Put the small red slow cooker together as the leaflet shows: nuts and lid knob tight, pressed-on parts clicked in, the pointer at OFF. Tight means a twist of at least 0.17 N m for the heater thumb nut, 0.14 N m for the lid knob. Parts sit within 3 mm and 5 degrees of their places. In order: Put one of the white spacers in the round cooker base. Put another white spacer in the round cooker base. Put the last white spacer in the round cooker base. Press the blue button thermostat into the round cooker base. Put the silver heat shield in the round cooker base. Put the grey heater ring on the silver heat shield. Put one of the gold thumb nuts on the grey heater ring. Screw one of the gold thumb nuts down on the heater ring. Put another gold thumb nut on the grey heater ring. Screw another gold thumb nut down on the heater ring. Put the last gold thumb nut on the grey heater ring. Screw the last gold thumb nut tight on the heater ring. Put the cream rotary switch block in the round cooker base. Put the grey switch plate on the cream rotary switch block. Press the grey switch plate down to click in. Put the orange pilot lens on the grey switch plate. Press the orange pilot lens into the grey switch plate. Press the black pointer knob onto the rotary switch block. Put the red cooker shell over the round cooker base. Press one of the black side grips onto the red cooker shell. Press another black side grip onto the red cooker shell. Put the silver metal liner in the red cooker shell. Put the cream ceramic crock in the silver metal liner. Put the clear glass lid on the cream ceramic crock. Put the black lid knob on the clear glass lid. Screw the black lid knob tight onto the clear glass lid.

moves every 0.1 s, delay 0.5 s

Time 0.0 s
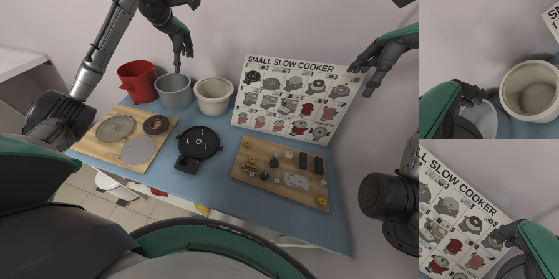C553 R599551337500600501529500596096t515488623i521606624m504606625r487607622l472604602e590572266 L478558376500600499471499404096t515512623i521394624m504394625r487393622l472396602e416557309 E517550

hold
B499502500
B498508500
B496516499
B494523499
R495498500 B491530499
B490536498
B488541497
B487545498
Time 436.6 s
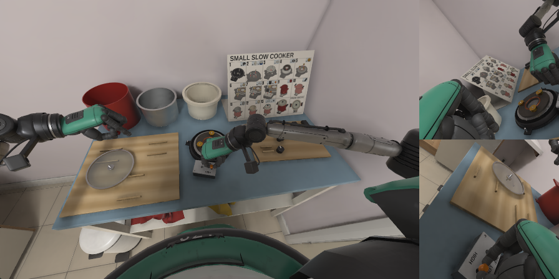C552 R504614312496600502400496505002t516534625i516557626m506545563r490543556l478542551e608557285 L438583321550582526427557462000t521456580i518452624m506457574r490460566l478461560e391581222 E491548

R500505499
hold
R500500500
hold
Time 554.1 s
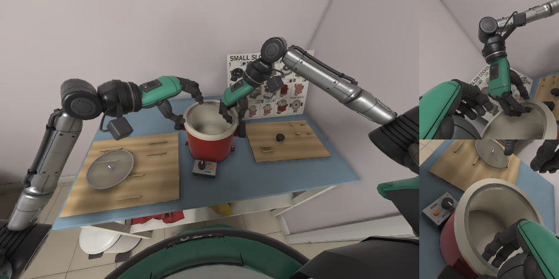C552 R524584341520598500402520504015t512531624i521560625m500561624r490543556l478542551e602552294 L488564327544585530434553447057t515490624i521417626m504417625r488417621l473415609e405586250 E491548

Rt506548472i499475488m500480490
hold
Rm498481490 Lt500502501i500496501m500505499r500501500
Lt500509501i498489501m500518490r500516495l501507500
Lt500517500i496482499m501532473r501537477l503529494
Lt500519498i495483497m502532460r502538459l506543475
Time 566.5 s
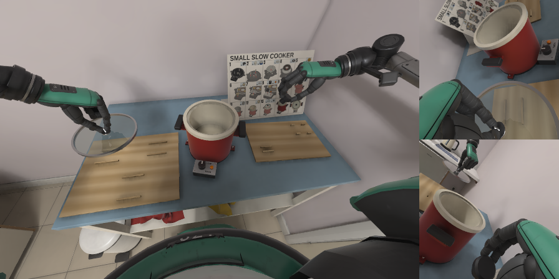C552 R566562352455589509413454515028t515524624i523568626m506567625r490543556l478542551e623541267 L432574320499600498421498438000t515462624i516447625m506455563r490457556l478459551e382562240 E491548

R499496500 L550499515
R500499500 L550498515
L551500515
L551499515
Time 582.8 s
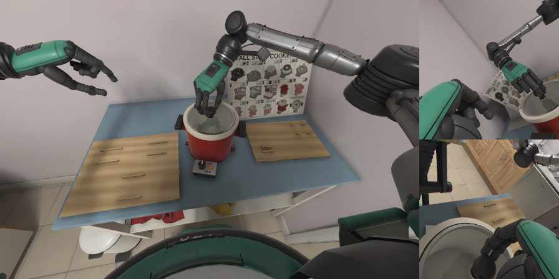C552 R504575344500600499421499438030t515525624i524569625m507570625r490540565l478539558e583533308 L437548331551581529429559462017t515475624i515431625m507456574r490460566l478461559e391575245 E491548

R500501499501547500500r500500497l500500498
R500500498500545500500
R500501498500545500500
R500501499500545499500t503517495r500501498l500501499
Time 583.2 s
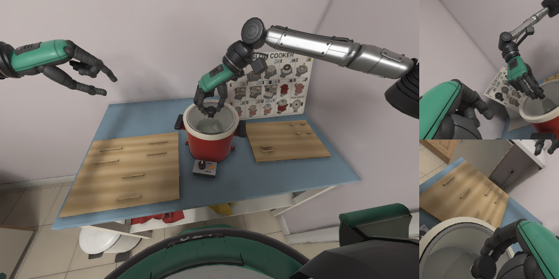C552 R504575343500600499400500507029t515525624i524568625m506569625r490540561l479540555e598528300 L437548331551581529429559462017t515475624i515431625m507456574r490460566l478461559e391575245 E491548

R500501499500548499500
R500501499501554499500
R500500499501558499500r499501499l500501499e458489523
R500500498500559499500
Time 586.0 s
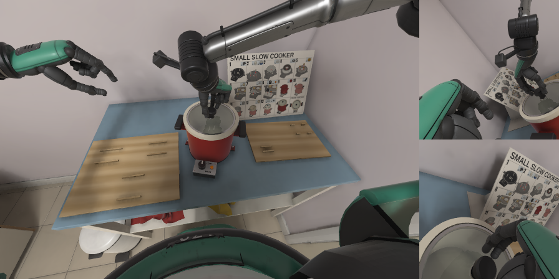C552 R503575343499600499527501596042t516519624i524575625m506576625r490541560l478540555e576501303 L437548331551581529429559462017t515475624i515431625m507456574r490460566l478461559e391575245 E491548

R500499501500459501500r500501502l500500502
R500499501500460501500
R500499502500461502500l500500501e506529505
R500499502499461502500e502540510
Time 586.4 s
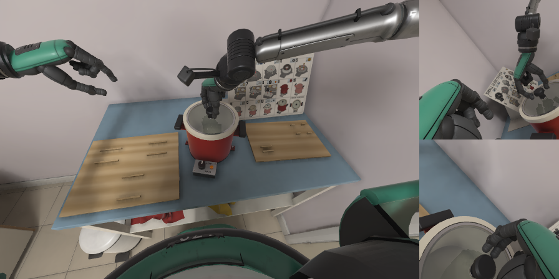C552 R503575343500600499449501586042t515518624i524576625m507576625r490539564l478540557e595507297 L437548331551581529429559462017t515475624i515431625m507456574r490460566l478461559e391575245 E491548

R500500501499458501500e493543514
R500500501499452500500l501499501
R500499501499446500500
R499501500499442501500
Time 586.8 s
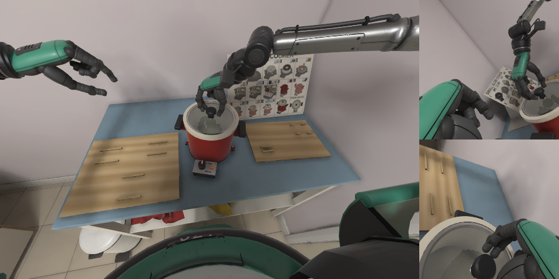C552 R503574343500600500409500542042t515518624i524576625m507576625r490540566l478540559e600515297 L437548331551581529429559462017t515475624i515431625m507456574r490460566l478461559e391575245 E491548

R498500500499448501500
R499499500499470500500
R500499499500490499500
hold
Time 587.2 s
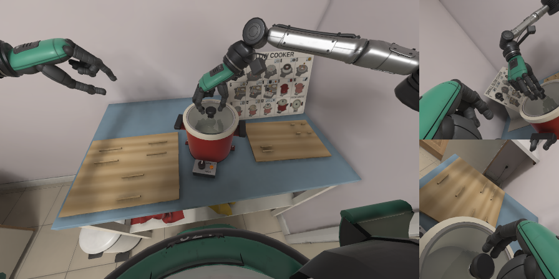C552 R504574343500600500404500473042t515518624i524576625m507576625r490540566l479539560e592528304 L437548331551581529429559462017t515475624i515431625m507456574r490460566l478461559e390575245 E491548

R501500499
hold
hold
hold
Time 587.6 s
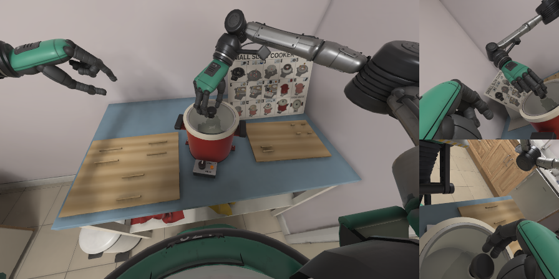C552 R504574343499600499428499431042t515518624i524576625m507576625r490540566l479539560e581531309 L437548331551581529429559462017t515475624i515431625m507456574r490460566l478461559e391575245 E491548

R500500501
hold
hold
R500500499i500499500m500499500
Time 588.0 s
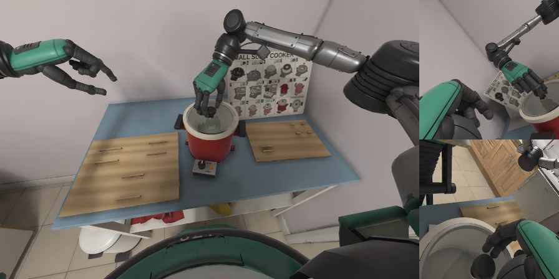C552 R503574343500600500428500431042t515518624i524576625m507576625r490540566l479539560e580531309 L437548331551581529429559462017t515475624i515431625m507456574r490460566l478461559e391575245 E491548

Rt500504500i500495500m500495500
R500499499
R500499499500501500500t500504500i500495500m500495500e502496499
R500499500500502500500t500503500i500495500m500495500
R500500500500502500500t499503500i500495500m500495500
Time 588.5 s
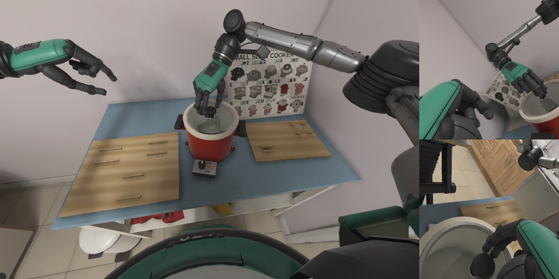C552 R503574343500600500428500431042t515518624i524576625m507576625r490540566l479539560e580531309 L437548331551581529429559462017t515475624i515431625m507456574r490460566l478461559e391575245 E491548

R501500500500504500500t499503500i500501500m500498500
R501500500500510500500t500505499i499497499m500498499r500500499l500500499
R501500500500529500500t502512497i499494498m499494497r500500497l500500498
R501501499500547500500i499493498l501500497e538493481
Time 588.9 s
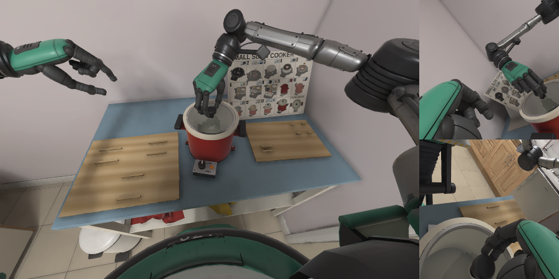C552 R503574343500600500427500432032t516523624i524570625m507570625r490540566l479539560e581530309 L437548331551581529429559462017t515475624i515431625m507456574r490460566l478461559e391575245 E491548

R502500499501554500500t502512498i499493499r500500497
R502500498501553500500t502514497i499492499m500493498r500500497l501501497
R501501498500549501500t502516496i499491498m500492498r500500497
R500501498500545501500r500500497l500500498e515484487
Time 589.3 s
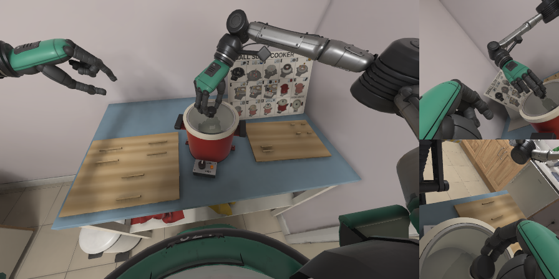C552 R504574343501600500414500449030t515524624i524569625m507568625r490540565l479539559e586530307 L437548331551581529429559462017t515475624i515431625m507456574r490460566l478461559e391575245 E491548

R500501498500544500500t503516496m500492497r500500497l500500498
R500501498501544499500l500500498
R500500498501544499500
R500500498500547499500t504516496r500501498l500501498
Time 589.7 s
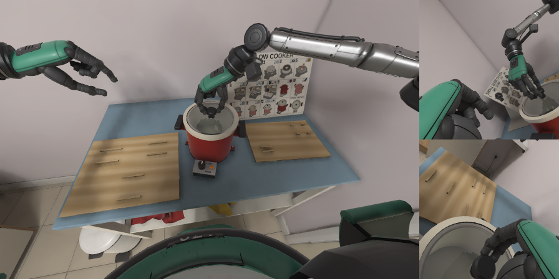C552 R504575343500600499403500524029t514524624i524568625m506568625r490540561l479540555e600526299 L437549331551581529429559462017t515475624i515431625m507456574r490460566l478461559e391575245 E491548

R500501498500553499500
R499500498501557499500
R499500498501559499500i498491498r499501499l500501499e451488523
R499500498501559499500
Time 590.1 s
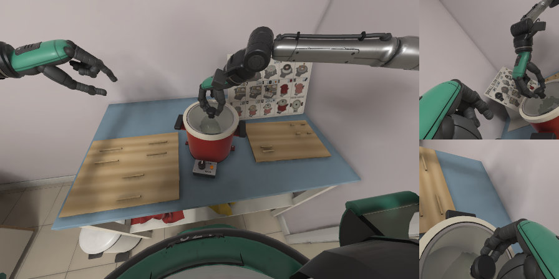C552 R504575343499600499437500578029t514525624i524569625m506568625r490540559l479540553e600519297 L437548331551581528429559462017t515475624i515431625m507456574r490460566l478461559e391575245 E491548

R499500499500559498500e446493517
R498500499499558498500r500502499e442481509
R499500499500558498500e441467499
R500500499500548498500e453470494
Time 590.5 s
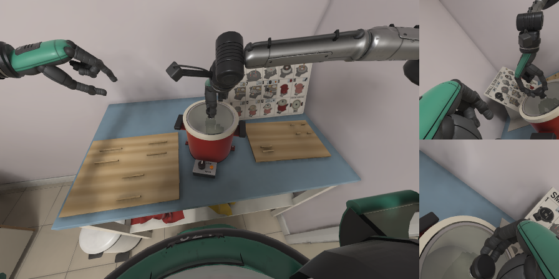C552 R504575342498600499514501599029t515525624i524569625m506568625r490541557l479541551e585515305 L437548331551581529429559462017t515475624i515431625m507456574r490460566l478461559e391575245 E491548

R500499499500526499500
hold
hold
hold
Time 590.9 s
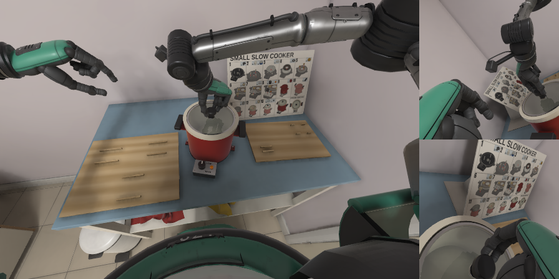C552 R503575342498600500584501554029t516525624i524569625m506568625r490543556l478541551e562507309 L437548331551581529429559462017t515475624i515431625m507456574r490460566l478461559e391575245 E491548

R499499502t500509498i499495499m500496499
R498499503500498500500t500501500i500499500m500499500
R498499503500497500500t500499500i500501500m500501500
R500499501500493500500t500499500i500502500m500502500
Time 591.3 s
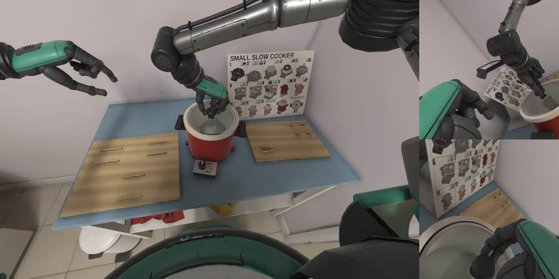C552 R503575342499600500594501533029t516525624i524569625m506568625r490543556l478541551e556504308 L437549331551581529429559462017t515475624i515431625m507456574r490460566l478461559e391575245 E491548

R500499500500474500500t500498500i500502500m500502500e514490495
R501499500500453500500t500498500i500503500m500503500
R502500499500443500500t500496500i500504500m500506500r500499502l500499502
R502500499500441501500t499497500m500505500r500498506l500498505e551498488
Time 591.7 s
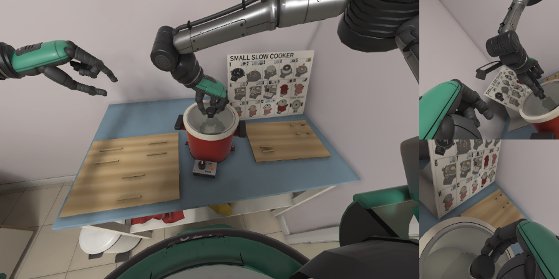C552 R503575343499600500593501536031t516523624i524570626m506569625r490543556l478541551e556504308 L437548331551581529429559462017t515475624i515431625m507456574r490460566l478461559e391575245 E491548

R502500500500441501500i500502500r500499505l500499504
R501499500500442501500t499499500r500499503e554510483
R501500500500444501500r500498504l501499503
R501500500500447501500t500499500
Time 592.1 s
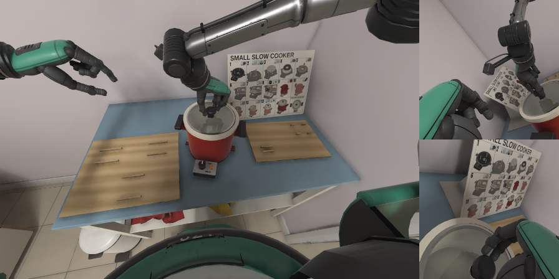C552 R503575343499600500558500581037t516521624i524573625m506573625r490543556l478541551e568501306 L437548331551581529429559462017t515475624i515431625m507456574r490460566l478461559e391575245 E491548

R501500500500452501500l501499503e530515487
R501499501499458501500r500500502
R500499501499460501500
R500500501499460501500r500501501l500500501
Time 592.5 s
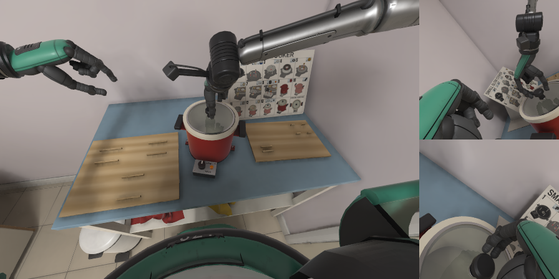C552 R503575343500600500476500597042t515519624i524575625m506576625r490540562l478540556e590504299 L437548331551581529429559462017t515475624i515431625m507456574r490460566l478461559e391575245 E491548

R500499501500460502500e504533507
R499499501499460502500e498544512 Le500500501
R501501501499454501500e487545517
R501500501499446500500
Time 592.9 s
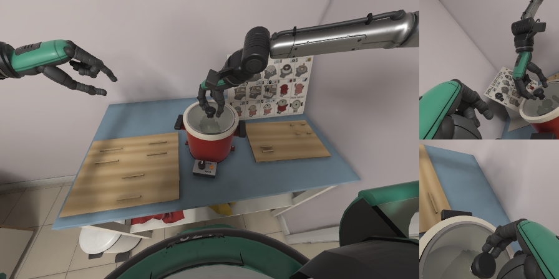C552 R504575343501600500421501561043t515518624i524575625m506576625r490539565l479539559e599511296 L437548331551581529429559462017t515475624i515431625m507456574r490460566l478461559e391575245 E491548

R499500501499442500500
R498500500499442501500
R498500499499460501500
R499499499499484500500
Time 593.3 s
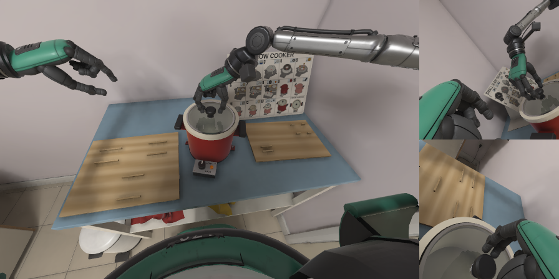C552 R504575343500600500400500503043t515518624i524575625m506576625r490540566l479539559e597527300 L437548331551581529429559462017t515475624i515431625m507456574r490460566l478461559e391575245 E491548

hold
R502499500500500499500
R501500500
Rt500501500i500498500m500498500
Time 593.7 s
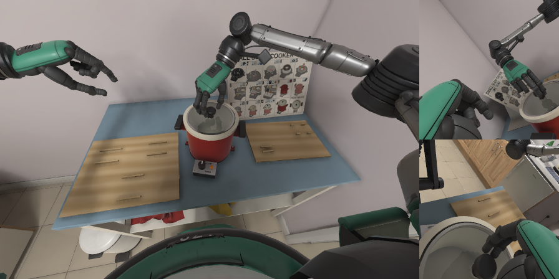C552 R504575343499600500426499433043t515518624i524575625m506576625r490540566l479539559e582533309 L437549331551581529429559462017t515475624i515431625m507456574r490460566l478461559e391575245 E491548

Rt500505500i500495500m500495500
R499500499i500495500m500495500
Rt500504500i500495500m500495500
R500500499500501500500t500503500i500495500m500495500
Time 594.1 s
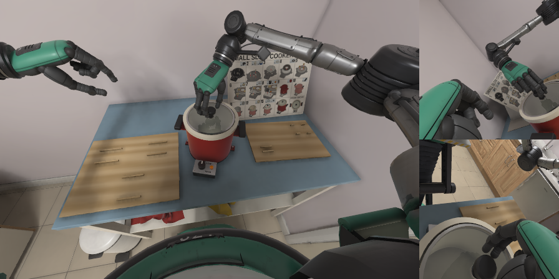C552 R504575344500600500427499431043t515518624i524575625m506576625r490540566l479539559e580532309 L437548331551581529429559462017t515475624i515431625m507456574r490460566l478461559e391575246 E491548

Rt500503500i500494500m500499500
R501500500500502500500t500501500i500499500m500499500
R501500501500504500500t501508498i499496498m500496498r500500499l500501499
R501500501500508500500t501513497i499494498m500493498r500500497l501500497
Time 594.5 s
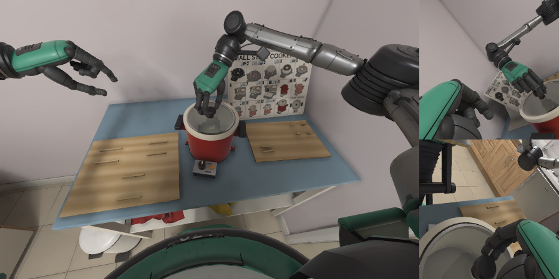C552 R503575343500600500427500431033t515522624i524570626m506571625r490540566l479539559e580532309 L437548331551581529429559462017t515475624i515431625m507456574r490460566l478461559e391575245 E491548

R501500500500525500500l501500497e523495490
R501500499501545499500i499493499m500493498r500500497l501501497
R502501499501554500500t501512498m500493498r500500497l501500497
R502501499500554500500t502514497i499492498m499492497r500500497l500500498e536487477
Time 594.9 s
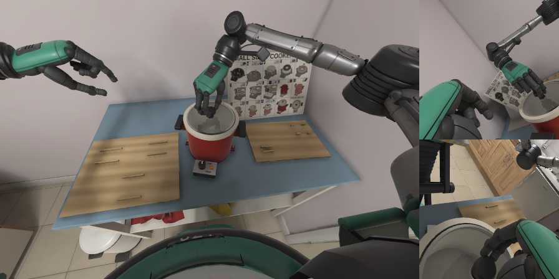C552 R504575343500600500425500434031t515523624i524568626m506570625r490540566l479539559e582533309 L437549331551581529429559462017t515475624i515431625m507456574r490460566l478461559e391575245 E491548

R502501499500551500500t502516496i499491498m499491497r500500497l500500498
R501501499500548500500t503517496m500490497r500501497l500500498
R501501499501546500500l500501498
R501501498501545500500r500501498
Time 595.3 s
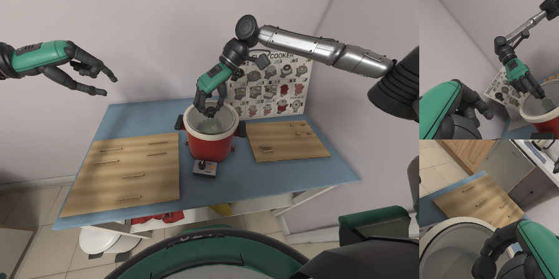C552 R504575343501600500401501484029t515524624i524568626m507569625r490540562l479540555e594530303 L437549331551581529429559462017t515475624i515431625m507456574r490460566l478461559e391575245 E491548

R501501498500545500500
R500501498500548499500i498490497r499501499l500501499
R500501499500553499500
R500501499501557499500
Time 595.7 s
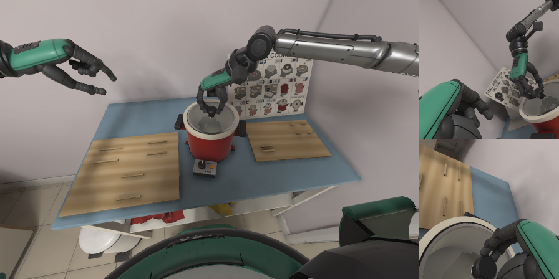C552 R504574343500600499415500553028t515525624i524568626m507569625r490541558l479540553e602523297 L437548331551581528429559462017t515475624i515431625m507456574r490460566l478461559e391575245 E491548

R500501498501559499500r500501499l500501499e451491524
R500500498500559499500
R500500498499558498500e445489517 Le500499500
R500501498499558498500e443474508
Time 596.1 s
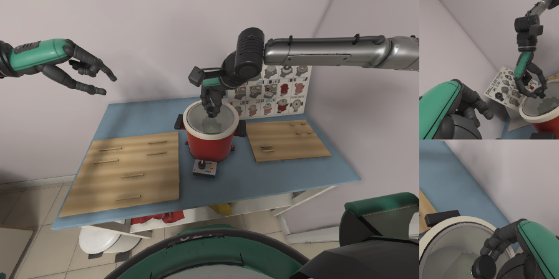C552 R504575343498600499471501596028t516525624i524568625m507569625r490542557l478541551e595520301 L437548331551581529429559462017t515475624i515431625m507456574r490460566l478461559e391575245 E491548

R500501497500558498500e442463499
R500500497500548498500e453468494
R500500498500525499500
hold
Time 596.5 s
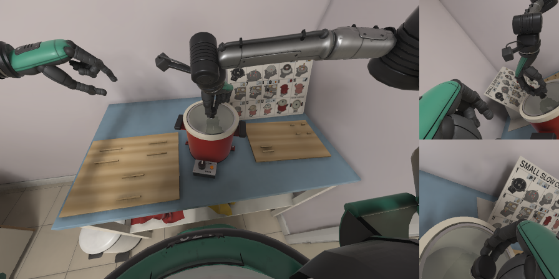C552 R504575342498600500554501584028t516525624i524568625m507569625r490542556l478542551e575517309 L437548331551581529429559462017t515475624i515431625m507456574r490460566l478461559e391575245 E491548

hold
R501500499499500499500
Rt499517495r500501500
hold
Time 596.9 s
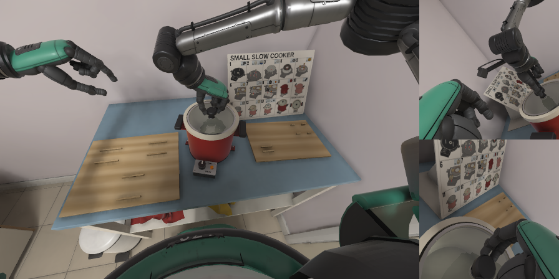C552 R504575342499600501594501534028t517525624i524568625m507569625r490542556l478542551e557505308 L437548331551581529429559462017t515475624i515431625m507456574r490460566l478461559e391575245 E491548

R500500499t499510498i499495499m500495499
R499500500500499500500t500501500i500499500m500499500r500499500e497493497
R498499501500498500500t500499500i500501500m500501500e495491496
R498499501500497500500t501499500i500502500m500501500e496493497
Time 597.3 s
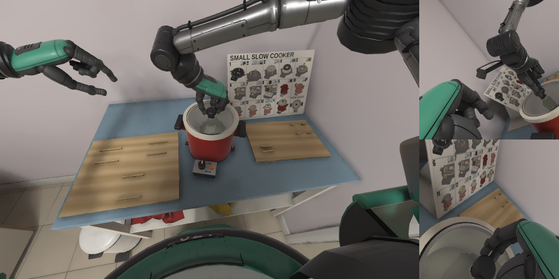C552 R503575342499600501594501533028t517525624i524568625m507568625r490543556l478542551e556505308 L437548331551581529429559462017t515475624i515431625m507456574r490460566l478461559e391575245 E491548

R499500501500486500500t500498500i500502500m500502500e505491496
R501500501500464500500t500497500i500502500m500502500
R502500500500448500500t499495500i500505500m500506499r500499502l500499501
R502499499500442500500r500499506l501498505
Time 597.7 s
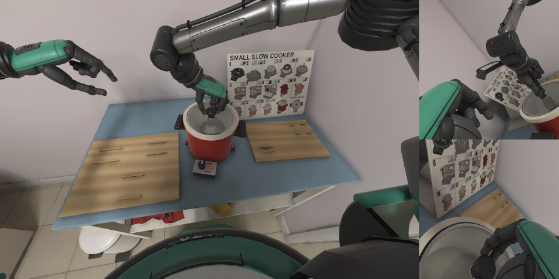C552 R503575343499600501594501534031t517523624i524569626m507569626r490542556l478542551e555503308 L437548331551581529429559462017t515475624i515431625m507456574r490460566l478461559e391575245 E491548

R502499499500441501500t499498500i499503500m500503500r500499506l500498504
R501500499499441501500t499499500l500500504
R501500500499442500500r500500502l500499504e554512483
R501500500500445501500t499500500r500500502l501499504
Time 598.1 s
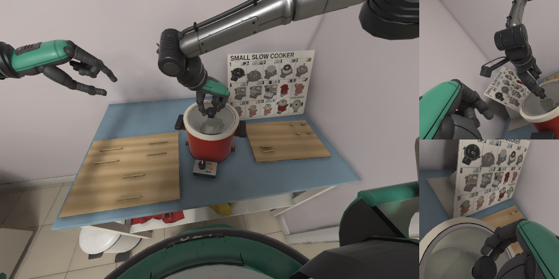C552 R503575343499600500569500573037t517520624i524572626m507573626r490542556l478542551e564500305 L437548331551581529429559462017t515475624i515431625m507456574r490460566l478461559e391575245 E491548

R500499500500448501500r500500502
R501499501500454501500r500500502e527516489
R501499502500459502500r500500502l500500501
R500499501500460502500
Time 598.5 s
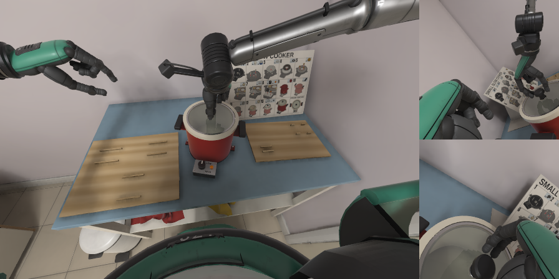C552 R503575343500600499488501599043t516518624i524575626m507576625r490541562l478540556e586503300 L437548331551581529429559462017t515475624i515431625m507456574r490460566l478461559e391575245 E491548

R499499501500460501500e507531505
R500499502499460501500e503542511
R501500502499457501500e495546513
R501500501499450501500e480538519
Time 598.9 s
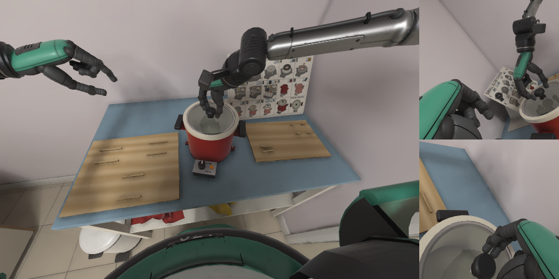C552 R504575343500600500427501568043t515518624i523575626m507576625r490541565l479539559e598509296 L437548331551581529429559462017t515475624i515431625m507456574r490460566l478461559e391575245 E491548

R500501500499444500500
R499500500499442501500
R498499500499448501500
R498500500499470500500
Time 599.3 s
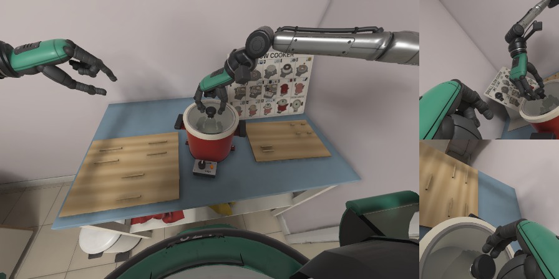C552 R504574343500600500401500514043t515518624i523575626m507576625r490541566l479539560e599525299 L437548331551581529429559462017t515475624i515431625m507456574r490460566l478461559e391575245 E491548

R500499500500490499500
hold
hold
R500500500
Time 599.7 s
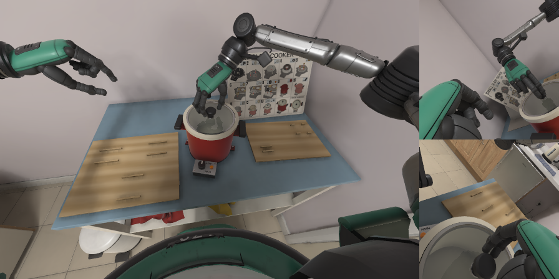C552 R504575343499600500422499438043t515518624i523575626m507576625r490541566l479539560e583533308 L437548331551581529429559462017t515475624i515431625m507456574r490460566l478461559e391575245 E491548

Rt500501500i500498500m500498500
R499500500t500505500i500495500m500495500
Ri500495500m500495500
Rt500505500i500494500m500495500
